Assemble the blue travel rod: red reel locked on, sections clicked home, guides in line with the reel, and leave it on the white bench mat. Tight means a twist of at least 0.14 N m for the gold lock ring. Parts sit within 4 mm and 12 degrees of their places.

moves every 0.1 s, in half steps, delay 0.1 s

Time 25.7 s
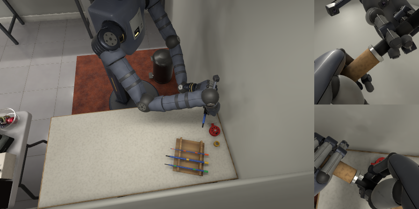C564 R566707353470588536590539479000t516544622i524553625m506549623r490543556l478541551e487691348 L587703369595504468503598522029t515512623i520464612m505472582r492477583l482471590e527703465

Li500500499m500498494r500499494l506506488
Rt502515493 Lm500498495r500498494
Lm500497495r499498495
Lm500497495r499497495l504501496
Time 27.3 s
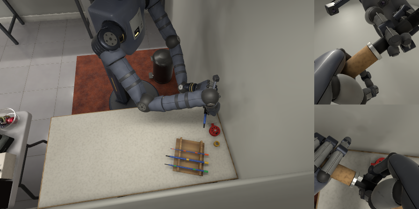C564 R566707353470588536590539480000t516543622i524552625m506548623r490543556l478541551e487691348 L587703369595504468503598522000t521464624i521456615m505464568r491468563l485477579e527703465

Lt505465482
Lm500499498
Ll502500498
hold
Rt503513495i498494498m500497498 Lr500498498
Rt501504498i499498499m500499499
Rt500499500i500501500m500501500
Rt500498500i500502500m500502500
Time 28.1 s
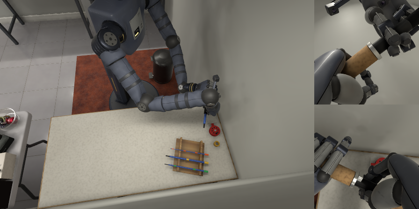C564 R566707353470588536590539479000t516542623i523552625m506549623r490543556l478541551e487691348 L587703369595504468503598522000t521462624i521455616m505464568r491468563l485477578e527703465

Rt500498500i501503500m500504500
Rt500497500i500504500m500505500
Rt500486501i500513501m500515502r500500503l500500503
Rt500474501i500521501m500523503r500499504l500499503
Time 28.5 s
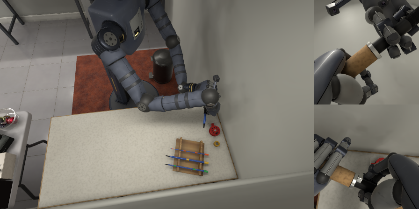C564 R566707353471588537590539479003t516537623i524556625m506554623r490543556l478541551e487691348 L587703369595504468503598522000t521462624i521455616m505464567r491468563l485477578e527703465

Rt500470500i500525500m500526502r500498507l501498506
Rt500472500i500527499m500528500r500499504
Rt499483500i500520500m500521500r500500504l500500503
Ri500511500r500500503l500500502
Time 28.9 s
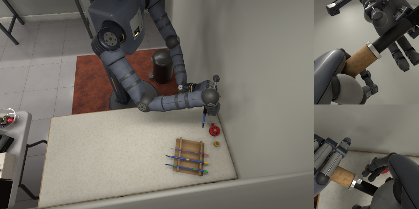C564 R566707353471588537590539479071t516503624i524589625m506588625r490541563l479539557e487691348 L587703369595504468503598522000t521462624i521455616m505464567r491468563l485477578e527703465

Rr500499503l500500502
Rr500499503
Rr500499503
Rr500499503
hold
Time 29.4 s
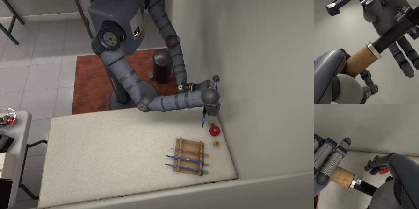C564 R566707353471588537590539479082t515498624i524595626m506595625r490540567l478539559e487691348 L587703369595504468503598522000t521462624i521455616m505464567r491468563l485477578e527703465

hold
hold
Rr499500500
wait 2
R500500500r500500499
R504490495
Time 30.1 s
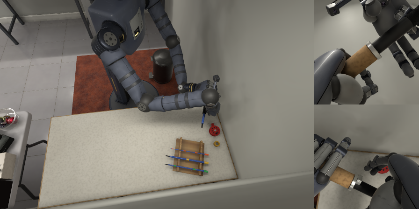C564 R566707353470588537590539479082t515498624i524595626m506595625r489539568l478539559e487691348 L587703369595504468503598522000t521462624i521455616m505464567r491468563l485477578e527703465

R508478491r500501499
R511472488
R511472488
R509472489
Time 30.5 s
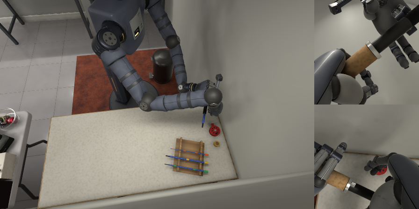C564 R568701351471588537590539479082t515498624i524595626m506595625r490540567l478539559e490687347 L587703369595504468503598521000t521462624i521455616m505464567r491468563l485477578e527703465

R509474489
R505484494
hold
hold
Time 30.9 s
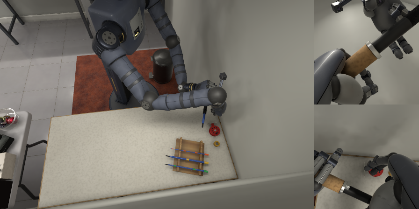C564 R570697349470588537590539479082t515498624i524595626m506595625r490540567l478539559e492684347 L587703369595504468503598521000t521462624i521455616m505464567r491468563l485477578e527703465

R502492489498502499500 L486504509496504510500e509508526
R507480474497506497500 L472508523493508520500e516518551
R509472460497508495500 L463516539491512532500e522522572
R509474450497510495500 L458522551488516540500e518526585
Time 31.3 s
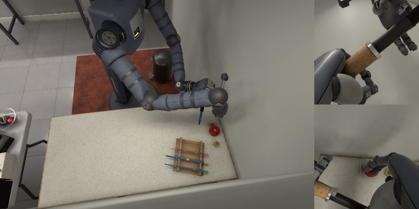C564 R571693343474589537590536474082t515498624i524595626m506595625r490540567l478539559e493680345 L581706375590519461486598517000t521462624i521455616m505464567r491468563l485477578e529706475

R509480444495512496500 L460522555487518542500e507530586
R511486445495512496500 L462522552487516542500e497528580
R511492451495510496500 L466518548487516542500
R510498455494510495500 L467516543489516543500
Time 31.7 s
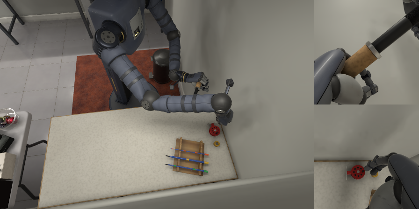C564 R574690332479591536588533467082t515498624i524595626m506595625r490540567l478539559e494675343 L573711384577540449461591512000t521462624i521455616m505464567r491468563l485477578e529712492

R510502461494510495500 L470516540489516543500
R510506464494510495500 L471514536489514543500
R511510470492508493500 L471510530490514545500e485512545
R510514474491506495500 L472510526490512545500e488508538
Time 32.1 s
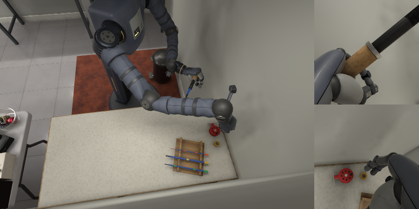C564 R576690324485593533587528459082t515498624i524595626m506595625r490540567l478539559e494673342 L565714392554557438434574511000t521462624i521455616m505464567r491468563l485477578e526715505

R510520480491506495500 L474508520490512545500
R512522484491508495500 L476504516489512546500
R512526489490506494500 L475504513489510546500
R511530494490504494500 L476502509492510546500
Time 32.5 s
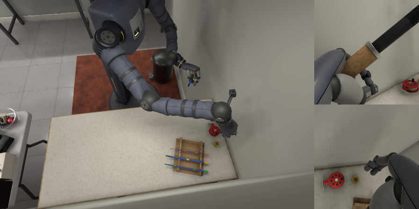C564 R579696320491596526586521453082t515498624i524595626m506595625r490540567l478539559e493675342 L558715395523566428411544513000t521462624i521455616m505464567r491468563l485477578e525716511

R510534498490504494500 L478500504492510546500e519488512
R513536501490504494500 L477498499490510545500e520486507
R513540506488504492500 L477498496489508546500e516488503
R512544511488504492500 L477494493489508546500e513490498
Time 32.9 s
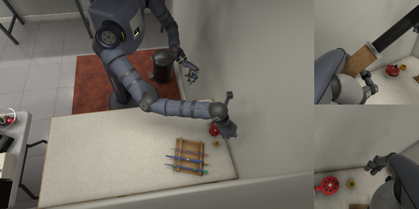C564 R582702320496598519585513450082t515498624i524595626m506595625r490540567l478539559e490681343 L552714395498564423403517516000t521462624i521455616m505464567r491468563l485477578e528714513

R511548515488502492500 L478492489489508546500e512492492
R513550519488500492500 L476490485489508546500e512494486
R514554523487500494500 L476490479489506546500e509496484
R513558525485500492500 L476490476489506546500
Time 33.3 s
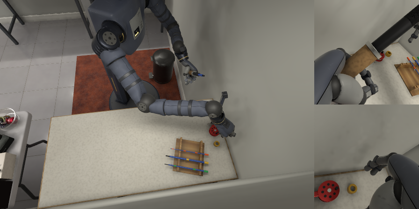C564 R585713323501599510585504448082t515498624i524595626m506595625r490540567l478539559e488688346 L546712391474552419404484521000t521462624i521454616m505464567r491468563l485477578e529713511

R512562529487500491500 L476486476487506545500
R511566533487500491500 L473484473487504545500
R514570536485500490500 L470486471486504546500
R513574533487500491500 L467486471486504543500
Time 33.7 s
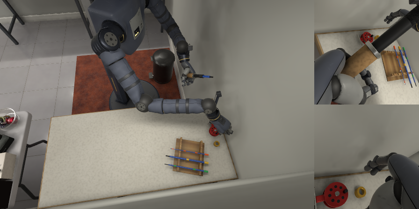C564 R588727330508600499585493448082t515498624i524595626m506595625r490540567l478539559e484696351 L539707385456531416415454528000t521462624i521454616m505464567r491468563l485477578e528714506

R510566528490498494500 L470490479488504535500
R507552517491500495500 L474496490490504526500
R503528508 L484500497495502514500
R500510503498500499500
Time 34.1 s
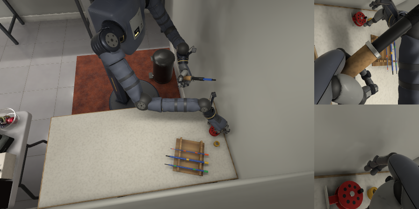C564 R590738334512599493585486449082t515498624i524595626m506595625r490540567l478539559e483701355 L534705382449515415427440533000t521462624i521454616m505464567r491468563l485477578e525716504

hold
hold
L500502500
R500506500
R501528498500498500500
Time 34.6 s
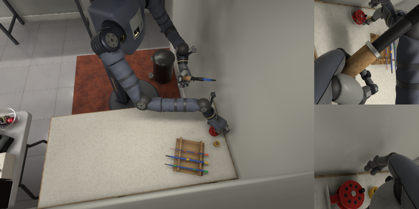C564 R590738333512599493585486449082t515498624i524595626m506595625r490540567l478539559e483701355 L534705382449515415427440533000t521462624i521454616m505464567r491468563l485477578e525716504

R504550495500494500500
R504552495
R504542498
R503534500
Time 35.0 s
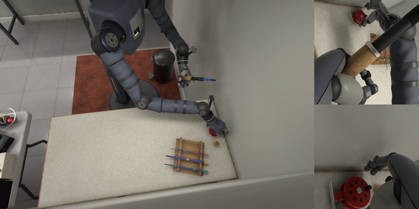C564 R590747333512599493586486452082t515498624i524595626m506595625r490540567l478539559e484702357 L534705382449516415427440533000t521462624i521454616m505464567r491468563l485477578e525716504

R503526500500498500500
R501516498
hold
hold
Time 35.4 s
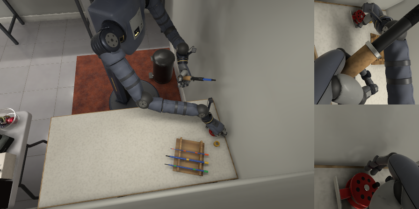C564 R591752332512599493587487452082t515498624i524595626m506595625r490540567l478539559e484702358 L534705382449516415427440533000t521462624i521454616m505464567r491468563l485477578e525716504

hold
Rt500506500i500496500m501495500
hold
Rt500505500i500496500m500495500
Rt500505500i500496500m500495500
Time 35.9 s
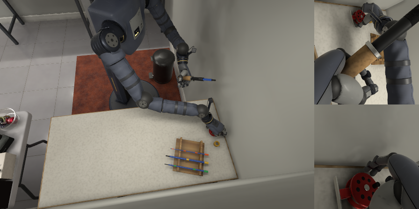C564 R591751332512599493587486452073t515503624i524591626m507591625r490540567l478539559e484702358 L534705382449516415427440533000t521462624i521454616m505464567r491468563l485477578e525716504

Rt500505500i500496500m500495500
Rt500505500i500496500m500495500
Rt500505500i500496500m500495500
Rt500505500i500495500m500495500
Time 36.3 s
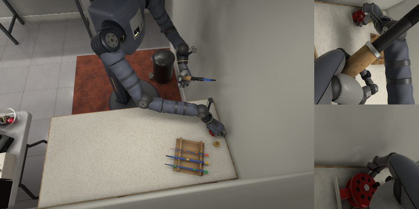C564 R591751332512599493587486452063t515509624i524587625m506585626r490540567l478539559e484702358 L534705382449516415427440533000t521462624i521454616m505464567r491468563l485477578e525716504

Rt500505500i500495500m500501500
Rt500499500i500495500m500502500
Rt500501500i500499500m500498500
Rt501506500i500498500m500495499r501500498l501500499
Rt501512500i500496500m500493499r501500497l501500497
Rt501512499r500500497
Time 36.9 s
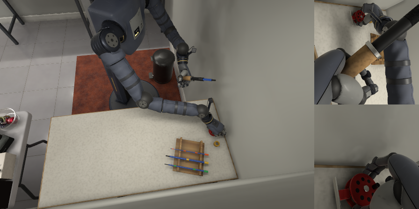C564 R591752332512599493587486452056t515512624i524582626m506582625r490540566l479539559e484702358 L534705382449516415427440533000t521462624i521454616m505464567r491468563l485477578e525716504

Rt500512499i499494500m500493499r500500497l500500497
Rt500511499i499493499r500500497
Rt500510499r500500497l500501498
Rr500500497l501501498
hold
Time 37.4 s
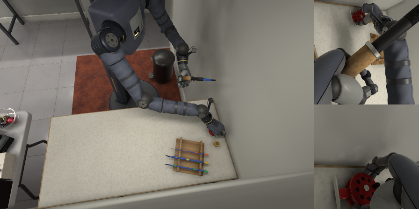C564 R591752332512599493587486452054t515513624i524582625m506582625r490540560l479540554e484702358 L534705382449516415427440533000t521462624i521454616m505464567r491468563l485477578e525716504

R500496500r500501497l500501498
R500486500e496494489
R498472499501502498500e495492482 L500504497499500502500
R495456493506504500500r499501498l500501498 L501506490500500503500
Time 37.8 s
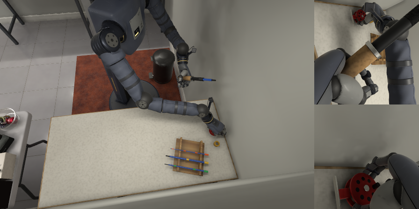C564 R591748332512599494586486452054t515513624i524582625m506581625r490541558l479541552e484702356 L534705382449515415427440533000t521462624i521454616m505464567r491468563l485477578e525716503

R483444483513508501500 L503510487502498507500
R468440467518514500500 L505516486504496511500
R458446457523518501500r500502499 L505522486505494515500e500498484
R450450454527520502500 L503522487505494515500
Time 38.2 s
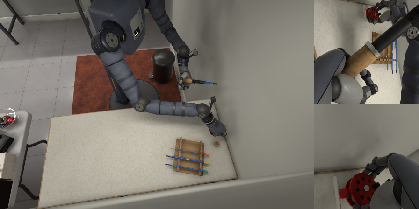C564 R583734325512599507580495440054t515513624i524582625m506581625r490543556l478542550e479700350 L535709378450512414433432529000t521462624i521454616m505464567r491468563l485477578e524716500

R449456455528522501500 L505520486505496515500
R449464458527522500500 L505520483505496518500
R449470464527522500500 L506516478504496520500
R450474469525522498500 L507514474504496520500
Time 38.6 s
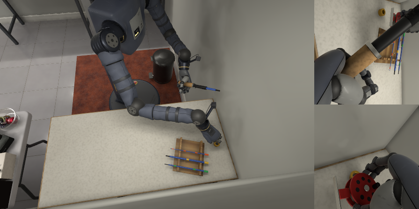C564 R573727318515596523570506429054t515513624i524582625m506581625r490543556l478542550e473698345 L536712375451509413441423525000t521462624i521454616m505464567r491468563l485477578e523716496

R453476478524522497500 L508512464504496520500
R457482486524524497500 L509510457506498521500
R462486498524524494500 L511506448506500521500
R468490512524522491500 L510504437506500524500e527466439
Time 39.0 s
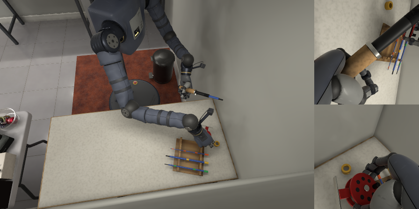C564 R563722316525589538556519419054t515513624i524582625m506581625r490543556l478542550e465700343 L538714363451504413456413521000t521462624i521454616m505464567r491468563l485477578e524714486

R479496527521522489500 L511500427504500525500e544450438
R493502544519520487500 L515498420504500522500e547438432
R505506552515516489500 L514498430504502520500e538438435
R513504549509510492500 L509500447504502514500e526448449
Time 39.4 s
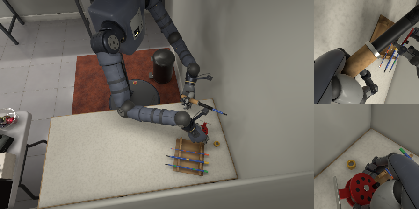C564 R563721324538581544547525415054t515513624i524582625m506581625r490543556l478542550e461707348 L540713349450498413470407519000t521462624i521454616m505464567r491468563l485477578e532702471

R512502535507506495500 L506502468502500507500e516464469
R507502517 L503502487
hold
hold
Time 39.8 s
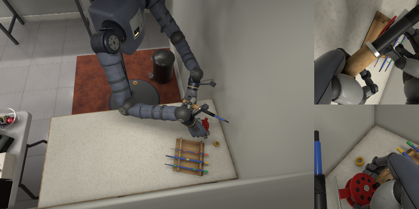C564 R564722329541579546545526415054t515513624i524582625m506581625r490543556l478542550e461708350 L541713344450497413473406518000t521462624i521454616m505464567r491468563l485477578e534698467

hold
Rt501518497i499491499m500491498r500500501l500499501
Rt502525495i499487499m500487497
Rt502525495
Rt502524495i499483498m500488497r500500499
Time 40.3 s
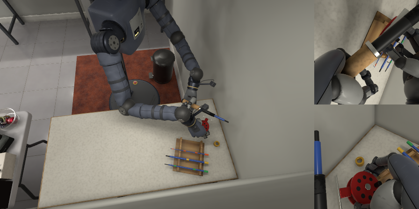C564 R564722329540579546545526415048t514517624i524581625m506579625r490543557l478541551e461708350 L541713344450497413473406518000t521462624i521454616m505464567r491468563l485477578e534698467

hold
hold
R498496509504498498500t503524495m499488498
R498492514508498497500
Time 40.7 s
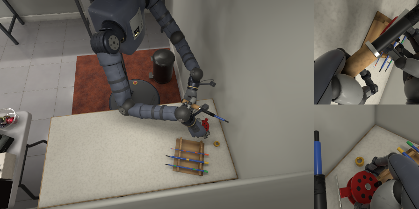C564 R564721329541578547546527415048t514517624i524580625m507578625r490543556l478541551e461708350 L541713344450497413473406518000t521462624i521454616m505464567r491468563l485477578e534698467

R497490516511498496500
R497490516510498498500
R498494514507498498500
R499496510
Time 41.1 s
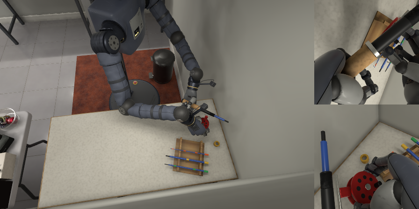C564 R564719333541575552547531418048t515517624i524580625m506578625r490543556l478541551e461709351 L541713344450497413473406518000t521462624i521454616m505464567r491468563l485477578e534698467

R498498506500500500500
R496500505
R496502505
R495502503
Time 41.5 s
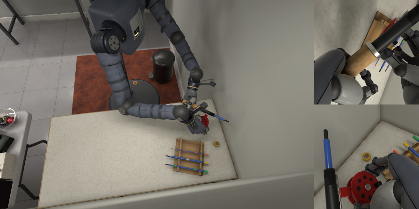C564 R563719334541574553547532418048t515517624i524580625m506578625r490543556l478541551e460709351 L541713344451497413473406518000t521462624i521454616m505464567r491468563l485477578e534698467

R497504503
hold
R502506504
R503506505
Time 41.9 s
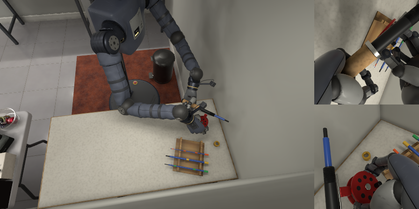C564 R563719334542574553547532418048t515517624i524581625m506578625r490543556l478541551e460709352 L541713344451497413473406518000t521462624i521454616m505464567r491468563l485477578e534698468

R503506505
R502504504
R502506504
R502506504498502499500
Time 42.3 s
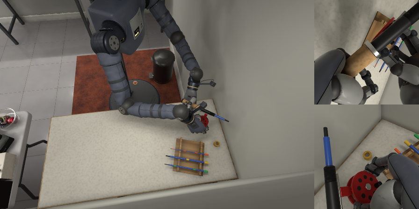C564 R564720335541574553547532418047t515517624i524580625m506578625r490543556l478541551e460710352 L542713345451497413473405518000t521462624i521454616m506464567r491468563l485477578e534698468

R500504503498504496500
R499504502497504495500 Lt503466482
R496502502495506493500
R494498500497510492500
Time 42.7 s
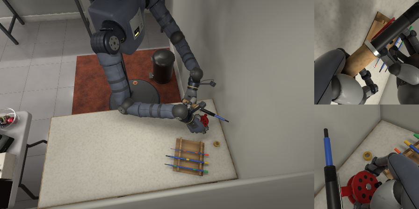C564 R564720335545574551546529416047t515517624i524580625m506578625r490543556l478541551e458711353 L542713345451497413473405518000t521462624i521454616m506464567r491467564l485477578e534698468

R492498501497510492500
R490496499495508490500
R491496498494506489500
R496496499494504492500
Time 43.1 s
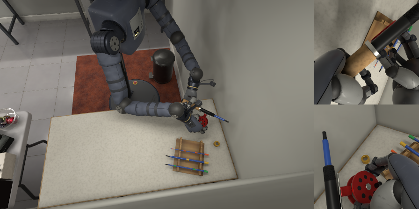C564 R562719334554571545543523412047t515517624i524580625m506578625r490543556l478541551e454714356 L541713344451497413473406518000t521462624i521454616m505464567r491467564l485477578e534698467

R497498500495502496500
hold
hold
hold
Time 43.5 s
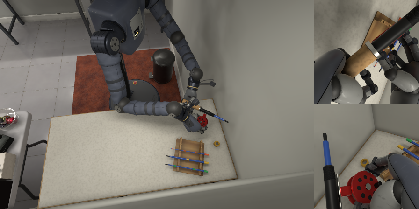C564 R562719334556571543542520412047t516517624i524580625m506578625r490543556l478541551e453714357 L541713344451497413473406518000t521462624i521454616m505464567r491468563l485477578e534698468

R495502503498496496500
R489504506497494495500
R486504509495494496500
R487504512494492495500t499523495i497483497m501488497
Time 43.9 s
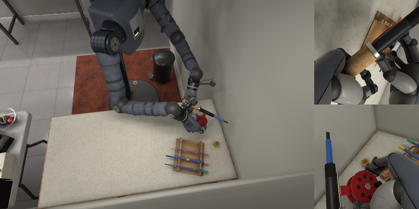C564 R560719335556571543545518413047t517518624i524582625m506579625r490543556l478541551e451715357 L541713345451498413473406518000t521462624i521454616m505464567r491468563l485477578e534698468

R488504514494492495500
R488504511495494496500
R489504509495494496500
R491504508497496495500
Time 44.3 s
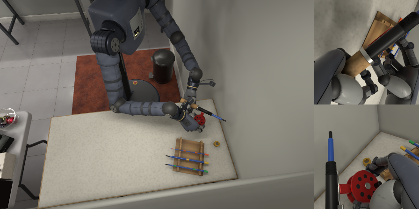C564 R558719337556571544550514415047t518518624i523582625m506578625r490543556l478541551e447715357 L541713345451498413473406518000t521462624i521454616m505464567r491467563l485477578e534698468

R492504506498496496500t495522496i499482498
R493504508497496497500
hold
Rt494521495i499480497
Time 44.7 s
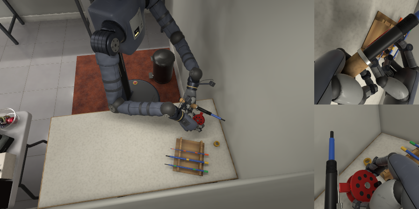C564 R557719337556570544551512415047t518519624i523583625m506578625r490543556l478541551e445716357 L541713345451498413473406518000t521462624i521454616m505464567r491467563l485477578e534699468

R504502501502502501500
R510500495505506504500t493521495
R512498492505508504500
R516498490505510504500i499483498
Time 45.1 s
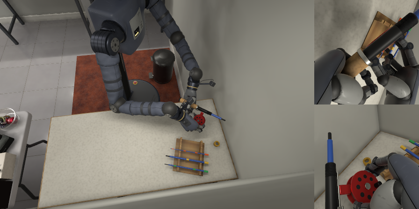C564 R559719336556570544548516414047t514517624i524580625m506578625r490543556l478541551e449715357 L541713344451497413473406518000t521462624i521454616m505464567r491467564l485477578e534698468

R516498490506510505500
R516496488506508505500t500525495i498486498m501490498
R512498489503506505500
R508498494502506504500
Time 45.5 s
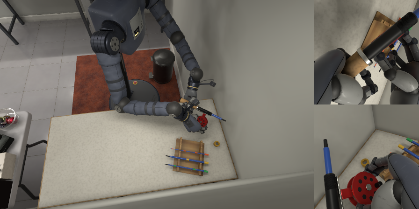C564 R563719334556571543541522412047t510517623i524579625m507578625r490543556l478541551e455714357 L541713344451497413473406518000t521462624i521454616m505464567r491467564l485477578e534698467

Rt505524495
R503500500
hold
hold
